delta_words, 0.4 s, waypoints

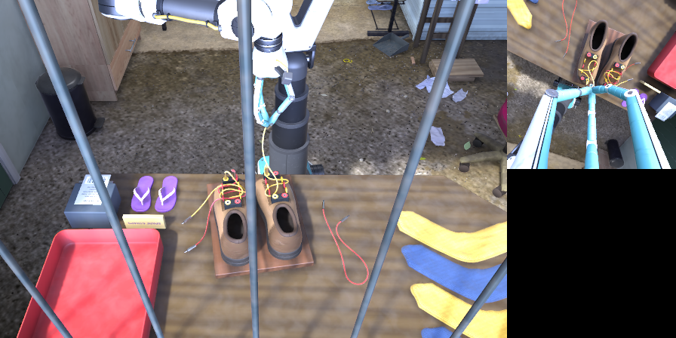R 23 699 832, 1 100 0, -100 1 5, 0, tips 0 -5 199, 6 4 198, -4 3 199. Base. Camera 1835, -1 72 69, 100 2 0

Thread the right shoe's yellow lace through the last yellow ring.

R left 52 up 10 away 75 cw 1 open 3t500511496i488493495m513492494 B500500500
